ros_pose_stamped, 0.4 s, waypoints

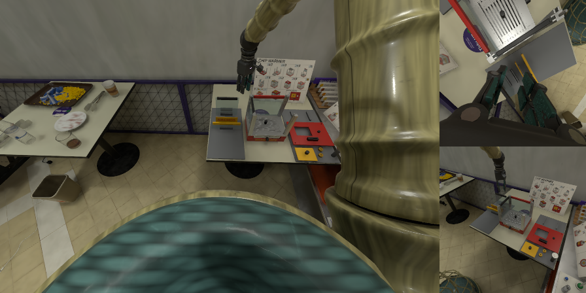R 872 -122 292, 0 0 -100, -66 75 0, 34. Base. Camera 123 1 768, 58 1 -81, 1 -100 0
pose: {position: {x: 0.8719, y: -0.1221, z: 0.2919}, orientation: {x: 0.354, y: -0.935, z: 0.002, w: 0.001}}
gripper: {position: 0.0337}
base: {forward: 0.0000, left: 0.0000, turn_left: 0.000}

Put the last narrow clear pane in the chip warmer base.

pose: {position: {x: 0.9172, y: -0.0864, z: 0.2814}, orientation: {x: 0.553, y: -0.833, z: 0.005, w: -0.007}}
base: {forward: 0.0001, left: 0.0000, turn_left: 0.000}
